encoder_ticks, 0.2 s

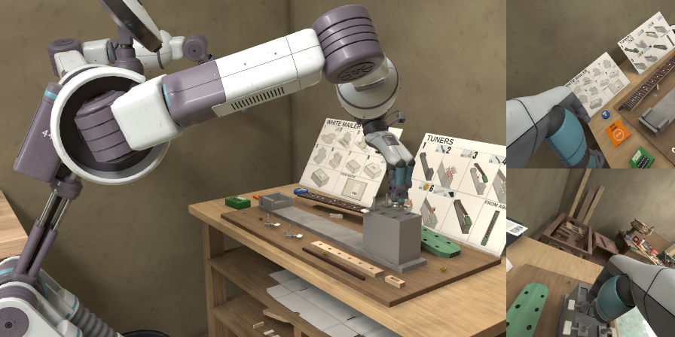R joints 140 27 -123 93 91 -101 155, 762 -198 181, 2 -2 -100, -10 -99 2, 0, tips 21 47 154, 24 69 156, 9 54 86. L joints 63 109 -26 121 93 -57 26, 561 515 353, 0 0 -100, -100 0 0, 42, tips 21 -15 153, 21 -100 155, 9 -54 93. Torso joints 422. Base. Camera -19 -1274 566, 33 92 -23, 94 -35 -4
3637,2353,645,3105,3088,904,3809,0,21,47,154,24,69,156,9,54,86,2768,3287,1757,3428,3107,1404,2347,42,21,-15,153,21,-100,155,9,-54,93,422,0,0,2048

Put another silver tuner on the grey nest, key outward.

3635,2353,644,3105,3086,906,3811,0,22,49,153,25,67,155,9,54,86,2768,3287,1757,3428,3107,1404,2347,42,21,-15,154,21,-101,155,9,-55,93,422,0,0,2048
